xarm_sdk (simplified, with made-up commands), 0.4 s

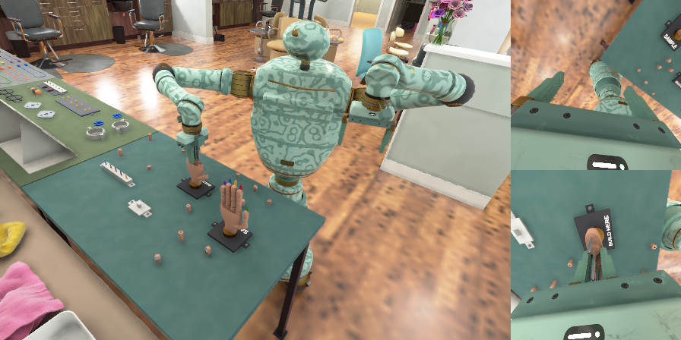R 359 -334 139, 0 0 -100, -92 39 0, 17. L 391 222 343, 0 1 -100, 0 -100 -1, 110. Base. Camera 1187 72 749, -80 -16 -58, -25 97 7
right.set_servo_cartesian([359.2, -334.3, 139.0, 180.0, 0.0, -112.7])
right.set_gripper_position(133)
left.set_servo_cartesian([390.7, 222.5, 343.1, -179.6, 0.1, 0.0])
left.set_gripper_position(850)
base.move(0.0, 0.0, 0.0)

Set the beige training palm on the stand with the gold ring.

right.set_servo_cartesian([358.2, -334.1, 137.5, 180.3, 0.4, -112.7])
right.set_gripper_position(292)
left.set_servo_cartesian([390.8, 222.4, 343.0, -179.6, 0.1, 0.0])
